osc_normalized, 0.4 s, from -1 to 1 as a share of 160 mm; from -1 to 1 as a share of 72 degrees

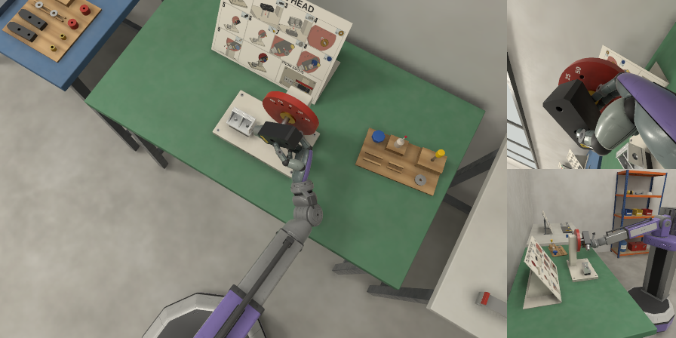R 778 -227 209, 47 78 41, 86 -51 0, 38, tips 15 20 122, 23 73 123, 5 72 123, -7 29 64, -17 31 56. Base. Camera 403 -198 1201, 27 4 -96, 11 -99 -1

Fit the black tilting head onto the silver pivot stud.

[0.045, -0.026, -0.003, 0.000, 0.000, 0.000, 0.50, 0.000, 0.000, 0.000, 0.000, 0.000, 0.000, 0.000, 0.000, 0.000, 0.000, 0.000, 0.000, 0.000, 0.000, 0.000, 0.000, 0.000, 0.000]
